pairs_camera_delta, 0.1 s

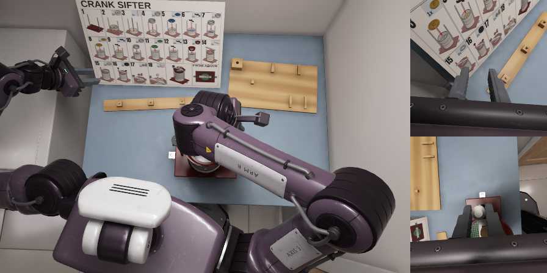R 86 -5 863, 35 23 91, -4 97 -23, 20. L -345 -184 1061, 52 -16 84, 57 79 -20, 29. Base. Camera 1109, 0 -24 -97

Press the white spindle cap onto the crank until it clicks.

R: position x=-38 y=+5 z=-16 rotation rx=-0.6 ry=-0.3 rz=+0.3 grip=-20 | L: position x=+0 y=+0 z=+0 | base forward=+0 left=+0 turn_left=+0.0
